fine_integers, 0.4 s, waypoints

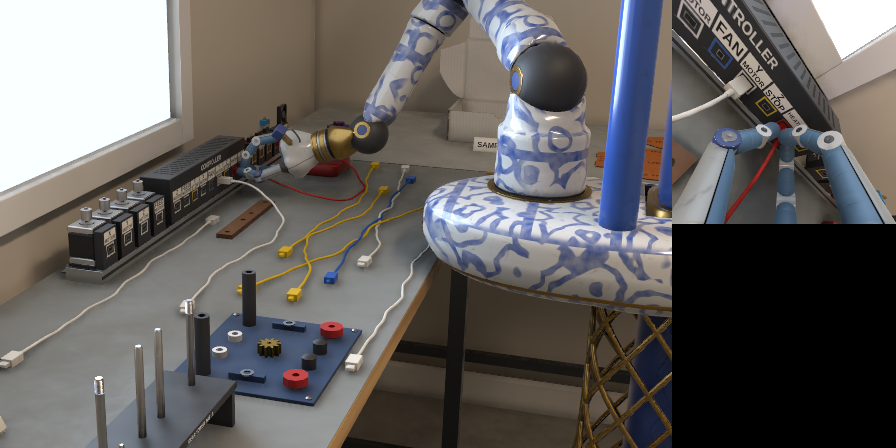R 620 -187 54, 94 2 -33, 14 -92 36, 4, tips 0 -14 145, 2 0 139, -10 10 145. Base. Camera -40 1513 527, 26 -92 -31, -96 -28 2
61958,-18738,5439,23504,4889,16822,407,0,-1385,14518,209,46,13938,-1003,994,14472,0,0,0

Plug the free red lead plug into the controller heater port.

62259,-18678,5477,23922,4995,16289,0,-100,-98,13821,-12,-76,13826,233,-694,13434,5,6,2
